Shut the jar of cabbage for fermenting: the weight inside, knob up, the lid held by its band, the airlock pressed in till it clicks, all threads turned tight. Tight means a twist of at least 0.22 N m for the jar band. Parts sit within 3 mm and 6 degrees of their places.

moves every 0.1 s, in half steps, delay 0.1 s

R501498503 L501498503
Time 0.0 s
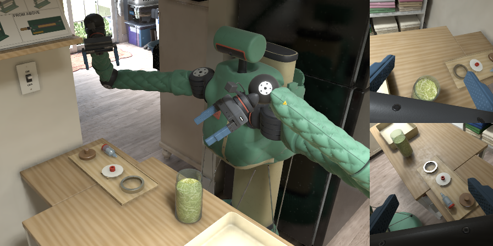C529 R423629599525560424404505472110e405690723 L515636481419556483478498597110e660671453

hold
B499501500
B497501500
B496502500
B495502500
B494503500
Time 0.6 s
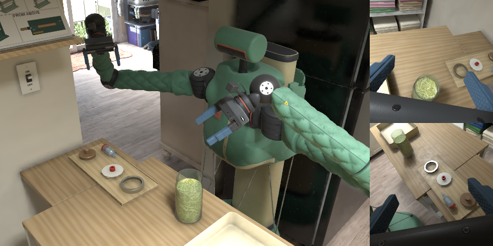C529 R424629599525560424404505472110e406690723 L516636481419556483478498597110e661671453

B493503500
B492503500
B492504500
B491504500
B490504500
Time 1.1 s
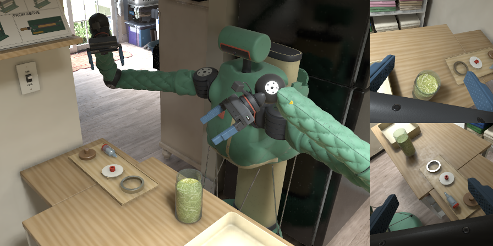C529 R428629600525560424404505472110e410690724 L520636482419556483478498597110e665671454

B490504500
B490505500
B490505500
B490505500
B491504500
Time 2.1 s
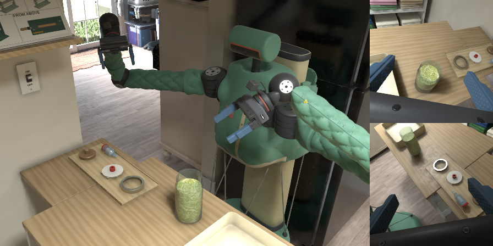C529 R438628602525560424404505472110e421690726 L530635484419556483478498597110e675671456

B495502500
hold
B498501500
hold
hold
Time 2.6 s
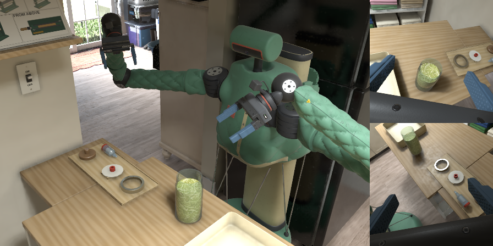C529 R440629602525560424404505472110e423690726 L532636484419556483478498597110e677671456

hold
hold
hold
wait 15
R501492503 L501492503
R501482503e498488495 L501482503e491488496
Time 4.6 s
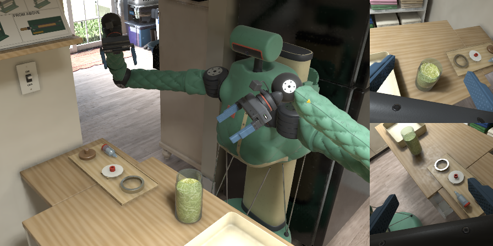C529 R440629602525560424404505472110e423690727 L532636484419556483478498597110e677671456

R501472503e499478497 L501472503e495474497
R503464504e499468497 L504464502e495466497
R503458504e497466492 L503458504e487468494
R501450503e495462487 L501450503e480466491
R499454502e498462490 L499452502e484462492
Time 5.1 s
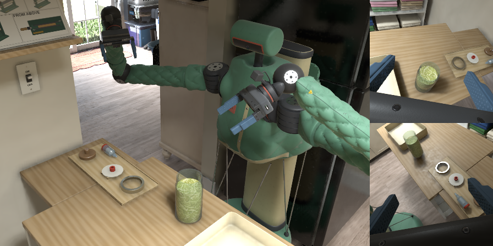C529 R440620602525560424404505472110e423683726 L532627484419556483478498598110e677664456

R499452502e498458495 L500450500e489458495
R503456504e499460497 L501454503e493458497
R503456504e498462495 L503456504e491462496
R501458503e498464495 L503458504e493462497
R501460503e498466495 L501458503e492462494
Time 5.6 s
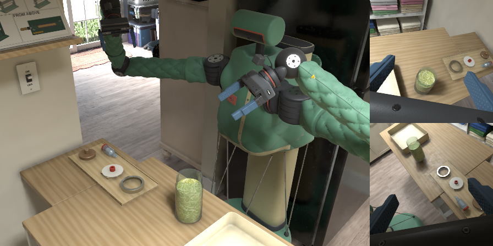C529 R440609602525560424404505472110e423672726 L532616484419556483478498597110e676654455

R501458503e498464495 L501456503e491462496
R501458503e498464495 L501458503e491464496
R501464503e500470496 L503464504e493468497
R503460504e498466495 L501460503e492462494
R501456503e498462495 L501456503e491460496
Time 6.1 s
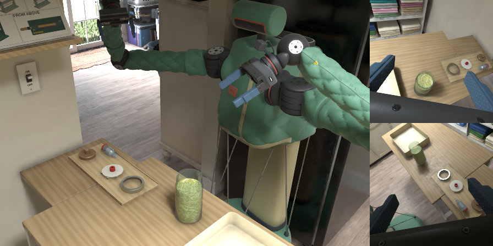C529 R440599602525560424404505472110e423662726 L532606484419556483478498597110e676644455

R501460503e500466496 L503460504e493464497
R501458503e498462495 L503456504e491462496
R503460504e498466495 L502458501e491464496
R503462504e498470495 L502462501e489468495
R501460503e499466493 L501460503e489466495
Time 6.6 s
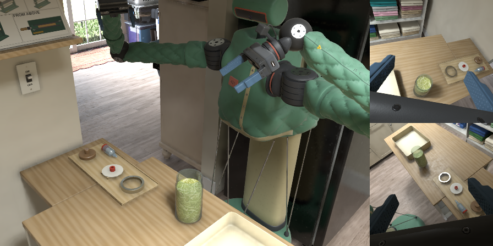C529 R440589602525560424404505472110e423652726 L532596484419556483478498597110e676634456

R501454503e498458495 L501454503e491458496
R501460503e498464495 L503458504e491462496
R503462504e499468493 L503462504e489468495
R501458503e499464493 L501458503e489462495
R501452503e498456495 L499450502e490454493
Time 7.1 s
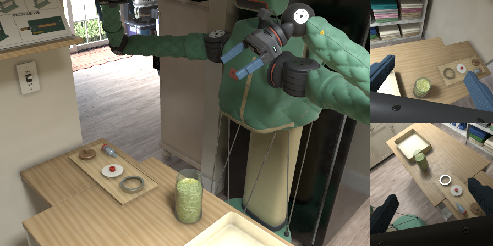C529 R440579602525560424404505472110e423642726 L532586484419556483478498597110e676624455

R501454503e498458495 L501452503e491456496
R503456504e497462492 L503456504e489462495
R503458504e497466492 L503458504e489464495
R501458503e499466493 L501458503e489464495
R501460503e499462497 L501458503e494458495
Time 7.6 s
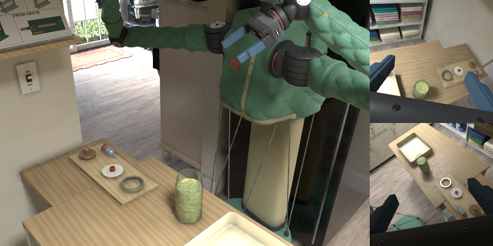C529 R440568602525560424404505472110e423631726 L532575484419556483478498597110e676613456

R501462503e500464500 L503462504e498458499
R503470504e500472500 L503470504e499464497
R503478504e500482496 L503478504e495480497
hold
hold
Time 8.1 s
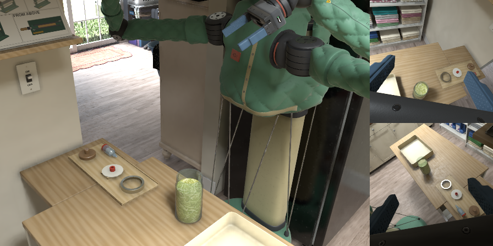C529 R440561602525560424404505472110e423622727 L532568484419556483478498597110e678603456

hold
hold
hold
R498512499500500500497 L502506505
R490532493500502500490 L502520505
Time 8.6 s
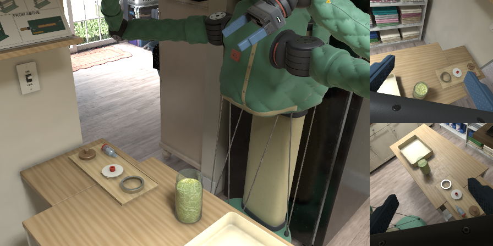C529 R440561602525560424404505472110e423622727 L532568484419556483478498597110e678603456

R477562483500504500500 L498540504499500502500
R468586474502508501482 L496554500
R460604468502514501500 L493566497497500505500
R458608467504520502492 L489574490498502508500
R458612467504524500500 L486578482498502510500
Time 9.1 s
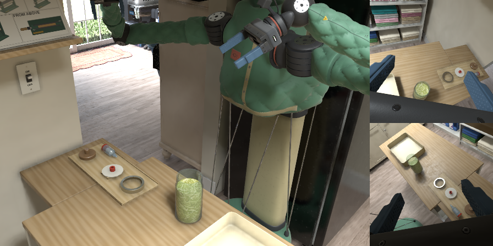C529 R432582595519561423402505479083e426630731 L531582483417553482478498598110e686603461

R458608467504524500491 L483576475497500512500
R456610466504526502500 L479578470497500512500
R454612466505526503492 L478584468497502512500
R456612466505528503500 L479590470496502514500
R455610468504528502491 L482594476496500514500
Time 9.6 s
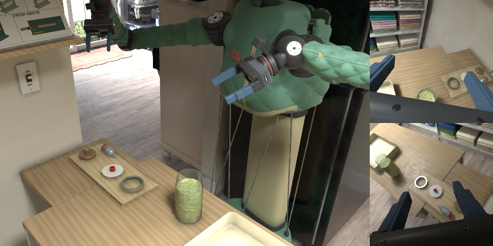C529 R421611586502564423400505501066e430639735 L525603475412544482480498598110e696600467

R457612469504528502500 L485600484497500512500e498512495
R458612472506526501495 L489602490497502512500e493520492
R463612474506526501500 L493604497497502512500e489520490
R469612477504526502500 L496606505497500512500
R474606484504524502500 L499596513497500512500
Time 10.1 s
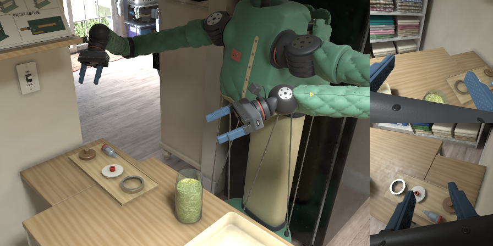C529 R410641577484568428403504525052e432649733 L521631472408534482481499598110e698602469

R480606491504524502500 L502592519497502512500
R485604495504524502500 L506586525496502509500
R489604499504522502500 L508582530496500509500
R491608500504522500500 L509582533498500510500
R494616504504522500500 L509582537498502510500
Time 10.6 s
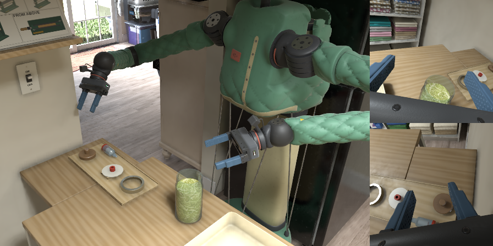C529 R405669575470570435410502544052e436661732 L522655477405525482481500598110e695606466

R496620503504520502500e523554489 L512578541497502507500
R497612505504516502500e523546493 L513562539497500505500
R500598504502510501500e521542492 L512546536498500504500
R500572504 L513526535
R501544503500502500500 L511510529
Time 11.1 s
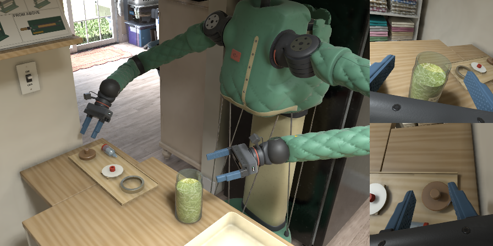C529 R404697575461571442417500556052e443673731 L525672486403519483482500598110e690612463

R503518504 L506500516
hold
hold
L501496503
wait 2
R500496504 L502494505
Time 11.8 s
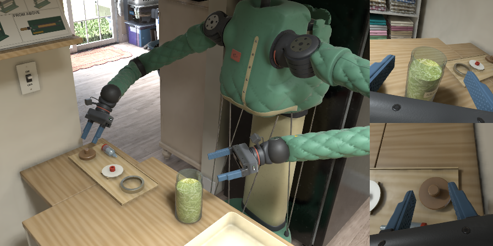C529 R405702575461572442417500556052e444676731 L526673489403519483482500598110e690612463

R499494506
L502494505
hold
hold
hold
R498502499 L493514501
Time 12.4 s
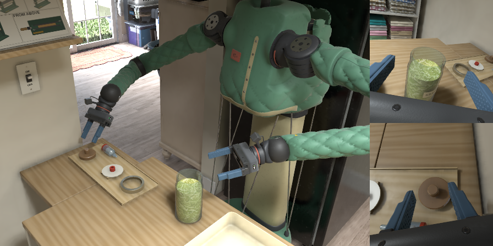C529 R405701575461572442417500556052e444676731 L526672489403519483482500598110e690612463

R497506496500500500496 L483534499
R495514491 L468560494
R492518488499500502494 L458576491
R490522484 L455586492e425560467
R489524486 L455588492e421558470
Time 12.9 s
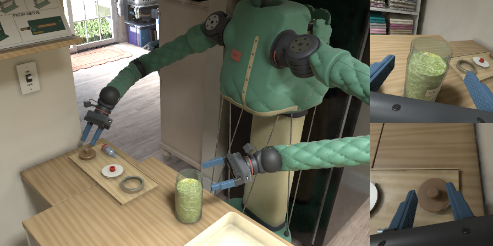C529 R403704573460571442417500556046e444678729 L520684487403519483482500598110e681620459

R492526489 L453586491
R495524496 L454578494500500500500
R500518500 L456556495
R501512503 L462528496
R502506501 L475508497
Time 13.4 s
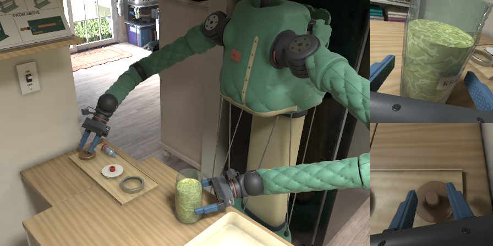C529 R401711570460571442417499556046e445681726 L508705485403519483483500598110e664634453

R501502503498500499460 L489500499500500500460
R501498503498500499460
R501498503500500500460
R500498500500500500471
hold
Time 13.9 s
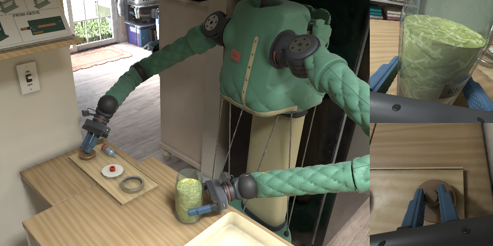C529 R401712570460571442417500556021e446682726 L505706484403519483483500598091e661636452

R501498503
R501496503
R501480503
R501456503
R505424498e476474489
R514400493500496500500
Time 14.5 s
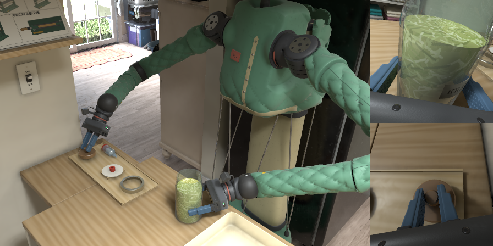C529 R401709570461571442417500556021e445680726 L505706484403519483483500598091e661636452

R530388479500490500500
R546392466500486500500
R567408450500482500500
R581426439500480500500
R593448428500478500500e477506421
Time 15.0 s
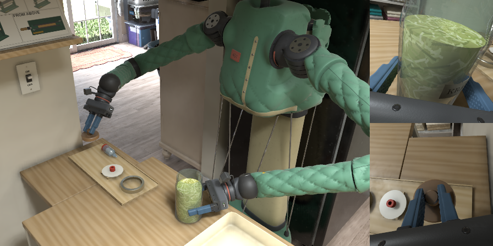C529 R411684563466571439413500549021e438674719 L505706484403519483483500598091e661636452

R601464426500476500500e482512415
R601476426500476500500e489518414
R604480423498476499500e492520408
R603480425498478499500
R603482426498478499500
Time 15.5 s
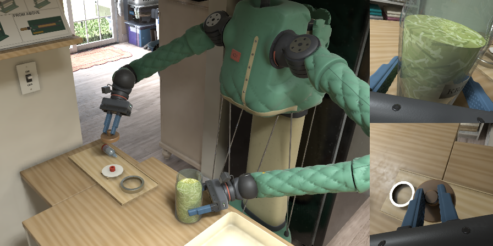C529 R436675543479571433405500530021e434677698 L505706484403519483483500598091e661636452

R603482426500476500500
R603482425500476500500
R603482425500478500500
R603480425498478499500
R603480426498476499500
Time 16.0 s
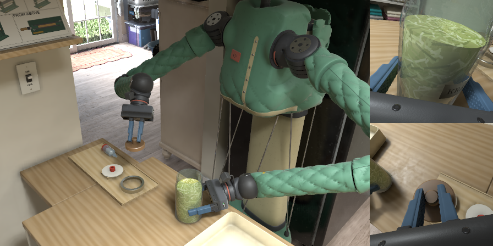C529 R462671523493571430401500510021e434680673 L505706484403519483483500598091e661636452

R603480425498476499500e512496393
R603480426500478500500
R601482430500482500500
R596482432500486500500
R589486438498490499500
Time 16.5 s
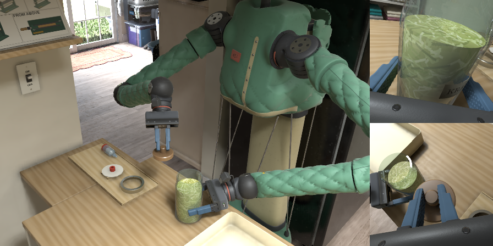C529 R488667503506571430400500491021e438680646 L505706484403519483483500598091e661636452

R562496456
R534510478500498500500
R511510494
hold
R500496504
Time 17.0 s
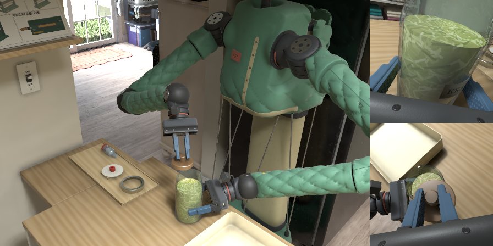C529 R502668493510572431401500486021e443681632 L505706484403519483483500598091e661636452

hold
hold
hold
R507498490498500499500
R516498474
R525500461
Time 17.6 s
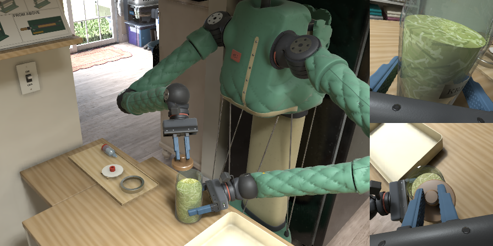C529 R503668492510571431401500486021e444681632 L505706484403519483483500598091e661636452

R527502455497500501500
R520516465
R513528482
R504536497
R501538503
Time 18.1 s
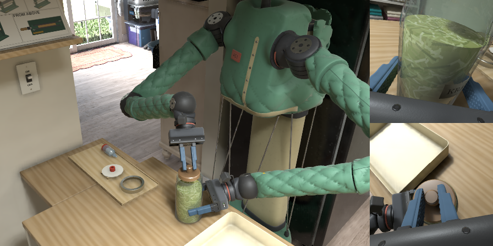C529 R508672482510571430401500486021e448682624 L505706484403519483483500598091e661636452

R500538504
R503532504
R501518503
R501508503
R500502504
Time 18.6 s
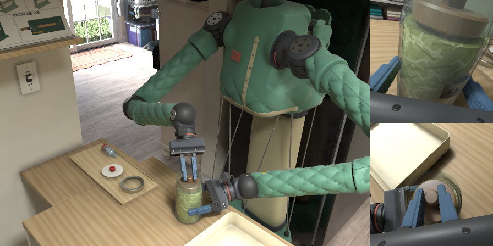C529 R508681482510570430401500486021e450687627 L505706484403519483483500598091e661636452

R500502504
hold
hold
R501496503
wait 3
R501496503500500500510
R501496503500500500509
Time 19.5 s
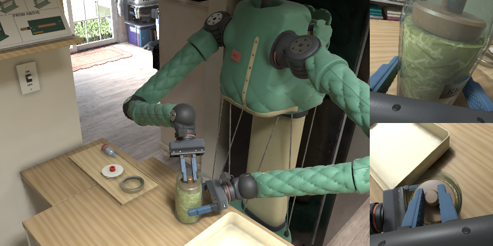C529 R508682482510571430401500486021e450687627 L505706484403519483483500598091e661636452

hold
hold
R500492504
R500476504
R495456506498500499503
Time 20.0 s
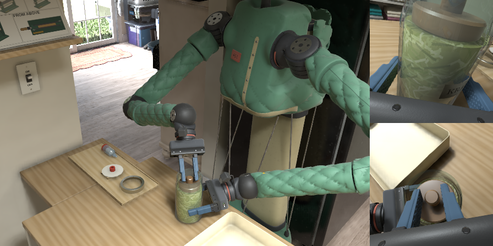C529 R508682482510571430401500486030e450687627 L505706484403519483483500598091e661636452

R483430517
R463432536500502500507
R436460561497506501500
R417500578498508499504
R408518583496510498500
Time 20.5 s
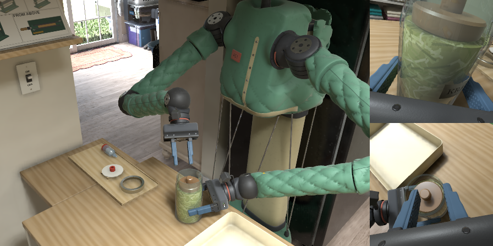C529 R500669489508570429401500488037e444682632 L505706484403519483483500598091e661636452

R408522583496512500504
R408526585497514501500
R408524585497514501504
R410522584496512500500
R411522582496512500503
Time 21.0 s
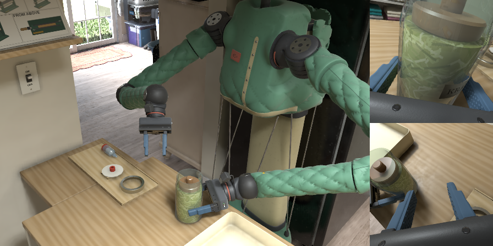C529 R477675510501568426400500499049e438685661 L505706484403519483483500598091e661636452

R408522583496512500500e493492609
R409522581497512501500e495488606
R408522583497512501500e499488606
R408528583496514500500e507490605
R412536580496514500500
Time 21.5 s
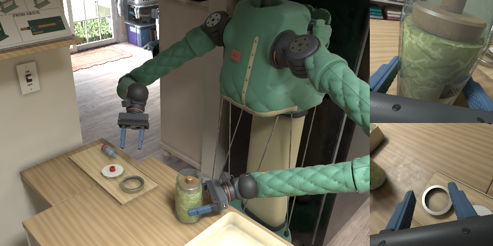C529 R453682531493565425400500509052e437683691 L505706484403519483483500598091e661636452

R422554572496512500500
R443574555497508501500
R463580536
R483564518500504500500
R494542508
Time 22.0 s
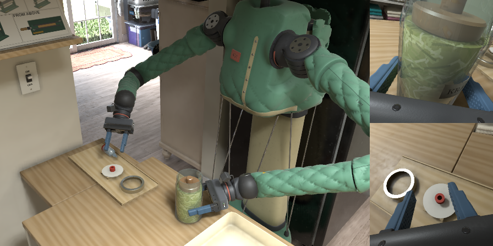C529 R436697546486563424402500518052e442684712 L505706484403519483483500598091e661636452

R501518503
hold
hold
R498506495500500500497
R498516486499500502494e498506481
